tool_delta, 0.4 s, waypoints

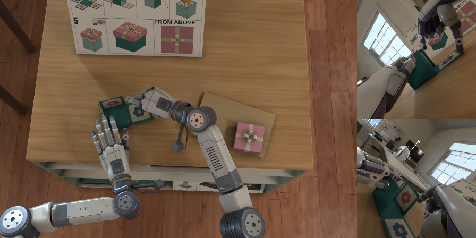R -113 1256 409, -53 81 26, -75 -58 31, 59, tips 13 -4 124, 15 95 126, 6 44 74, -10 40 66, -21 39 60. L -190 1308 302, -24 75 61, 21 66 -72, 30, tips 56 -104 74, 26 -145 94, 4 -153 102, -17 -145 97, -40 -120 89. Base. Camera 2023, 1 96 28, 100 -1 0

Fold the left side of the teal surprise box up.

R504518484500500500496t506504501i500500500m500500500r500500499l500500500 L499504506497499501486t500500500i501508509m500502503l500497497 B500500500
